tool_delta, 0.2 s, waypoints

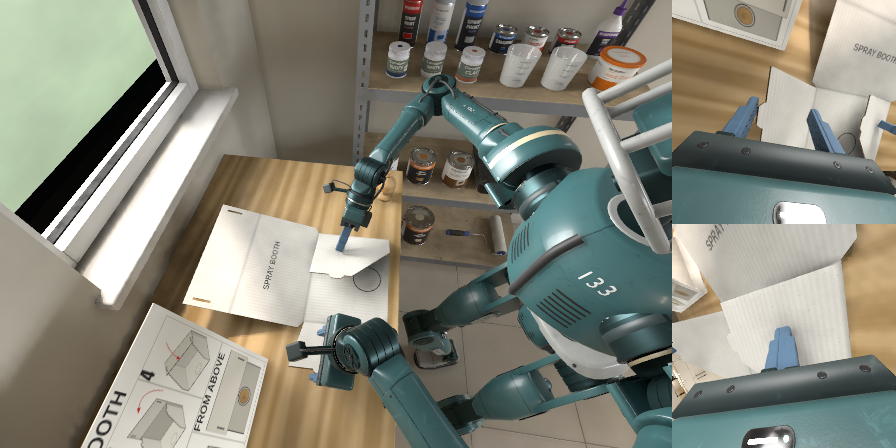R 11 738 478, -34 79 -51, 11 57 81, 0. L -32 653 179, -38 91 19, 16 -14 98, 69. Base. Camera 783, 0 80 60, 100 0 0

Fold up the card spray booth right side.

R500500500500500500501 L492539488499510512512 B500500500
